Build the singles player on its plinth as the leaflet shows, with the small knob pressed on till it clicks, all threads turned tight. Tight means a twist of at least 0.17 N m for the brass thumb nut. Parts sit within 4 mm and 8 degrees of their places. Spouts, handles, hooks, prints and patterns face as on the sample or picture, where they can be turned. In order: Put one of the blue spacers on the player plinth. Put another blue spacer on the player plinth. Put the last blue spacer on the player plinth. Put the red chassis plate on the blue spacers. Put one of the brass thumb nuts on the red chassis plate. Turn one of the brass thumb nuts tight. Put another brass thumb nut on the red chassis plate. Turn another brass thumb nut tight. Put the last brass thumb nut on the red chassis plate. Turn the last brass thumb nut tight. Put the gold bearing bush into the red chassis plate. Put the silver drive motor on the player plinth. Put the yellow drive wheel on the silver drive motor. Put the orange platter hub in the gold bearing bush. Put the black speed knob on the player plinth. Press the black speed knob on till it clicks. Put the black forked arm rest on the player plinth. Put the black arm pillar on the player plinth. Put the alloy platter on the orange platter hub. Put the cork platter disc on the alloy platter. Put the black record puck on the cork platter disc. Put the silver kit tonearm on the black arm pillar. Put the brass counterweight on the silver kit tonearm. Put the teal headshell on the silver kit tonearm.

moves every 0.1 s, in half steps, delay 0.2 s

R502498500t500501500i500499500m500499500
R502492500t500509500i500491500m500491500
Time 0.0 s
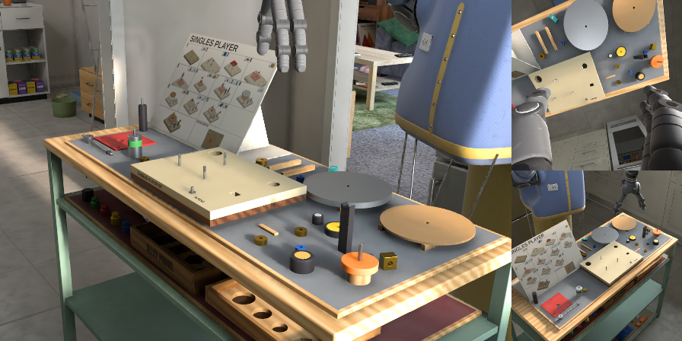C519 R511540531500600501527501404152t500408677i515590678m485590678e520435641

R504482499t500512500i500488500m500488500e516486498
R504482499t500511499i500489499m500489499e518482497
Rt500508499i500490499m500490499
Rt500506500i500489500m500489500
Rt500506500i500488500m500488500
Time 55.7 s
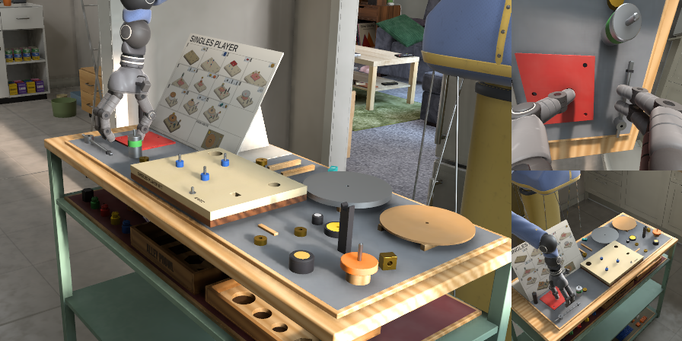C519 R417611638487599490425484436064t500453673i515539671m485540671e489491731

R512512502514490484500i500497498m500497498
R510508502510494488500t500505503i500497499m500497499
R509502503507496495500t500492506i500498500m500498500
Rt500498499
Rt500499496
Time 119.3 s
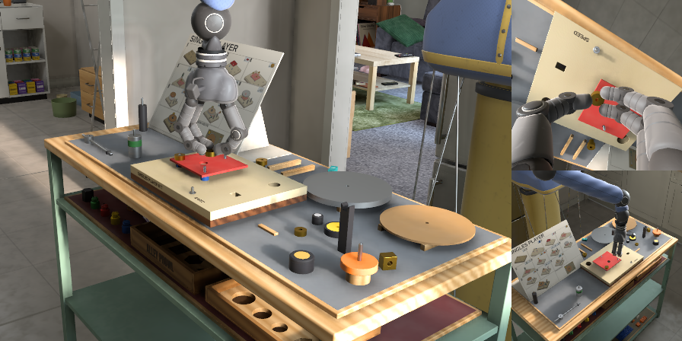C519 R481594550500600501409500542011t500482659i515514660m485515661e485453645

R498506510500478500500
R501512504500488500500
R502512502t500506497i500492495m500492495
Rt500505498i500494496m500493496
hold
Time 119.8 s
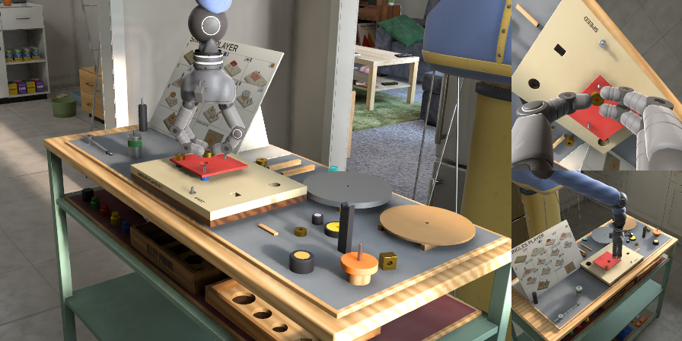C519 R479596553500600501402500519011t500482659i515514660m485515661e484452646

hold
hold
hold
R499502492504500501500
R494506487507500503500
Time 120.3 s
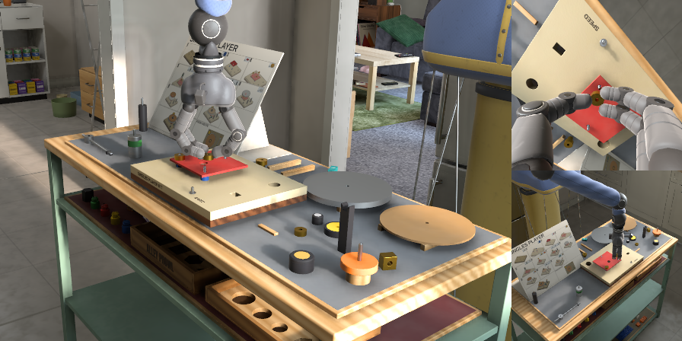C519 R479597554500600501402500519011t500481659i515514660m485515660e484453646

R496510486506500501500
R499510492504500501500
R502512500
R502510502
R502510502
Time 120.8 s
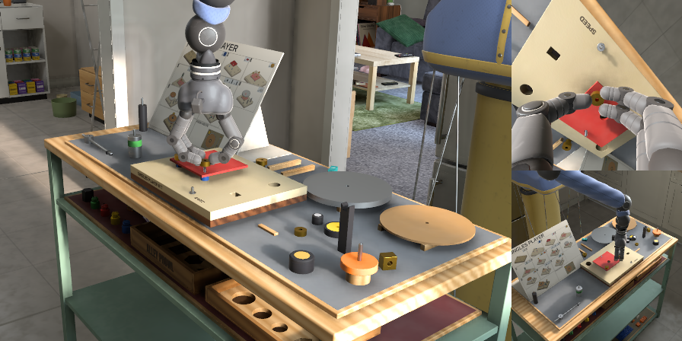C519 R478599551499600505402498519011t500481659i515514660m485515660e486454640

R502508500
R504506499
hold
Rt500506497i500493496
Rt500507497m500493496
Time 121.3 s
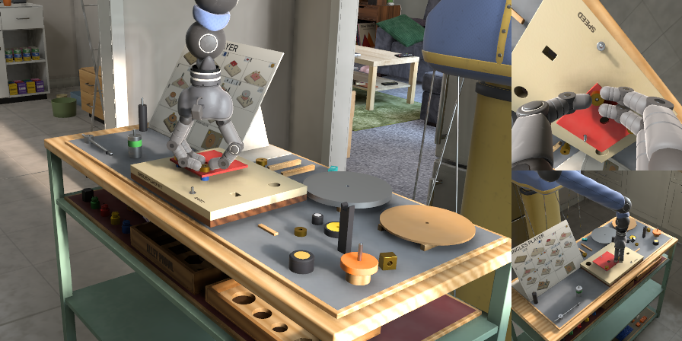C519 R477602551499600505402498519011t500481659i515514660m485514660e485456639

Rt500508496i500492495m500492495
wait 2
R504498499496502501500m500492496
R504498499492506499500
R504498501492512499500
R504498501496524501500
R506498499498554500500
R506498499500582500500e493532507
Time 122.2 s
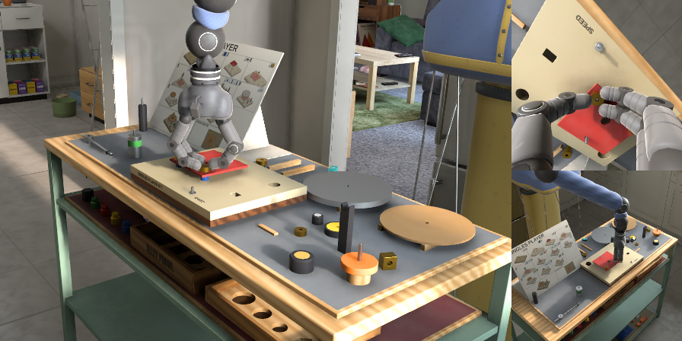C519 R477603551499600501403499524011t500481659i515514660m485514660e484457643

R504498499500596500500
R504498499498598502500
R504500501498600502500
R504500501498600500500
R504500501500598500500e495536507
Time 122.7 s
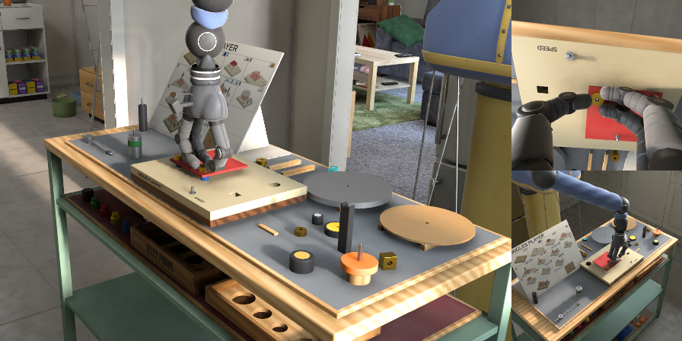C519 R477602551499600501443499582011t500481659i515514660m485514660e482464647

R506500501500598500500
R506500499500600502500
R506498501500600502500e497532507
R506500501498600500500
R506500501498598500500
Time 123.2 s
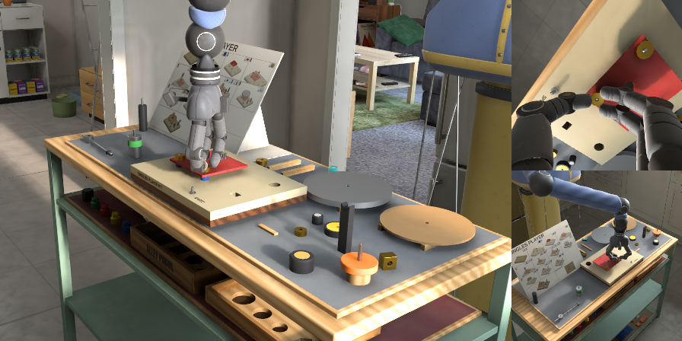C519 R477603551499600501532499595011t500481659i515514660m485514660e481473650

R504500501500598500500
R504500501500598500500
R506498501500600502500e498528500
R504500501500600502500
R504500499500598500500
